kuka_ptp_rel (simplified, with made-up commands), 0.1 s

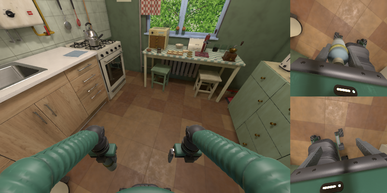R joints -13 -7 -11 138 -2 49 3, 313 -191 737, 0 0 -100, 0 -100 0, 110. L joints 3 -7 4 139 1 48 1, 314 191 735, 0 0 -100, 0 -100 0, 52. Torso joints 364. Base. Head 0 41. Camera 116 0 1359, 75 0 -66, 0 -100 0

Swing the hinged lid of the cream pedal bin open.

R: PTP_REL {A1 0.11, A2 -0.17, A3 0.12, A4 0.00, A5 -0.02, A6 0.14, A7 0.03}
L: PTP_REL {A1 -0.01, A2 -0.19, A3 -0.02, A4 0.01, A5 0.01, A6 0.16, A7 -0.02}
L: GRIP(48.3)
SET_torso({t1 -6.5})
